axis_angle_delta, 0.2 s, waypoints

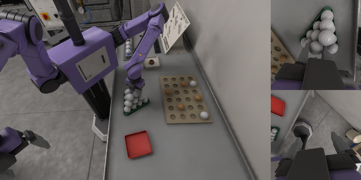R 407 -421 1225, 0 0 -100, 0 -100 0, 94. L 371 75 988, 0 0 -100, -97 -23 0, 41. Base. Camera 704 -244 1623, -44 41 -80, 74 67 -7

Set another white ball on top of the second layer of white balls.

right position: 0.0 0.0 0.0
left position: 0.0 0.0 -0.1; gripper: 5.6
base: 0.0 0.0 0.0
